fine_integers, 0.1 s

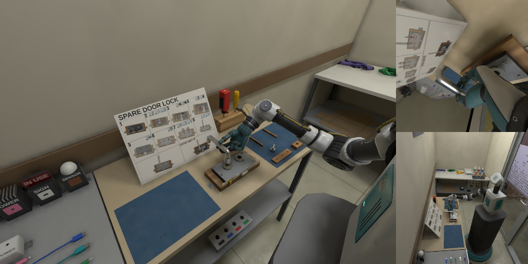R 491 -221 925, 28 96 8, 4 7 -100, 14, tips 15 32 124, 24 61 125, 6 61 124, -10 43 56, -22 42 51. Base. Camera 175 288 1452, 52 -60 -61, -77 -64 -3
49125,-22106,92524,-14862,1926,-2436,1389,1515,3238,12408,2391,6128,12536,597,6125,12450,-1024,4284,5581,-2189,4176,5115,0,0,0

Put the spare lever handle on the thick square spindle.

49143,-22066,92365,-14867,1919,-2438,0,1709,4865,11878,2265,5275,12299,560,5376,12120,-1058,4231,5635,-2120,4096,5184,-10,4,0
